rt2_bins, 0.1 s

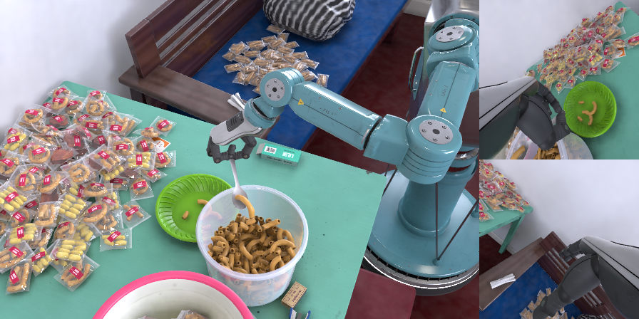R 567 25 281, 0 0 -100, 100 0 0, 96, tips 15 -12 123, 21 106 124, 4 106 125. L 466 555 188, -7 4 -100, -86 -50 4, 0, tips 18 -37 106, 19 -55 107, 7 -44 70. Camera 160 1269 1085, 25 -61 -75, -93 -38 1

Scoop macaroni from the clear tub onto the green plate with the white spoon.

0 128 128 128 128 128 128 0 128 128 128 128 128 128 128 128 128 139 124 130 130 131 132 255 128 128 128 128 128 128 128 128 128
